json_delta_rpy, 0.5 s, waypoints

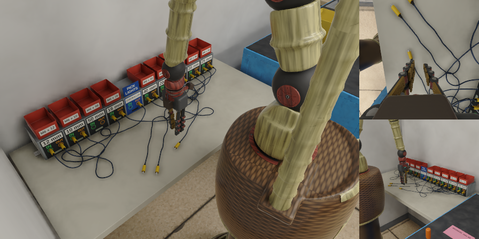R 453 -73 75, 0 -1 -100, 99 -17 1, 26. Base. Camera -44 602 883, 43 -60 -68, -82 -57 -2

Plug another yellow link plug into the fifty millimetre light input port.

{"arm": {"position": {"x": -25.1, "y": 19.8, "z": -2.2}, "rotation": {"roll": 0.6, "pitch": 0.2, "yaw": 12.2}}, "base": {"forward": -0.1, "left": 0.0, "turn_left": 0.0}}
